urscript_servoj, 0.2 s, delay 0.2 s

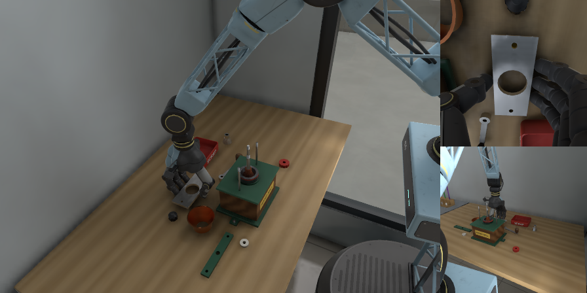R joints -12 46 2 95 -2 39 22, 752 158 27, 0 0 -100, 99 -13 0, 61, tips 0 -45 176, 30 39 178, 0 40 178, -30 40 178. Torso joints 481. Camera 366 763 767, 32 -70 -63, -93 -37 -6
servoj([-0.2038, 0.8018, 0.0297, 1.6663, -0.0347, 0.6747, 0.3846])
rq_move(153)
set_thumb([0.000, -0.045, 0.176])
set_index([0.030, 0.039, 0.178])
set_middle([0.000, 0.040, 0.178])
set_ring([-0.030, 0.040, 0.178])
set_torso([0.481])

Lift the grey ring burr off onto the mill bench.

servoj([-0.2012, 0.7421, 0.0314, 1.6708, -0.0318, 0.7300, 0.3812])
rq_move(131)
set_thumb([0.000, -0.050, 0.176])
set_index([0.030, 0.047, 0.178])
set_middle([0.000, 0.047, 0.178])
set_ring([-0.030, 0.047, 0.178])
